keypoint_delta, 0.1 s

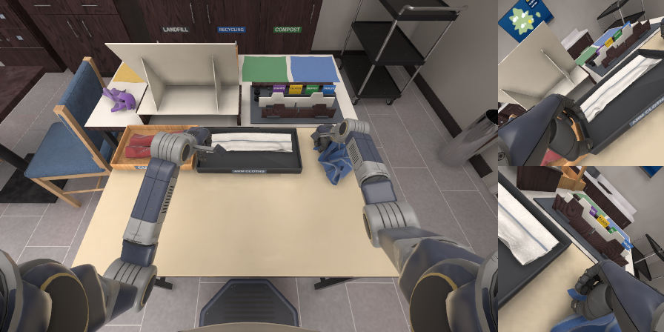R 288 691 561, 1 100 -1, -13 1 99, 16, tips 15 29 125, 21 62 126, 4 59 125, -13 59 122, -28 61 109. L -143 568 439, 2 99 14, -11 14 -98, 38, tips 15 -20 124, 21 -74 125, 4 -74 125, -13 -74 122, -28 -76 109. Base. Head 0 56. Camera 706, 0 83 56, 100 0 0

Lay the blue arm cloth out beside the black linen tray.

R500505500499501511502500487t500508499i500495500m500495500r500494500l500495500 L500500501t500500500i500500500m500500500r500500500l500501500 B500500500
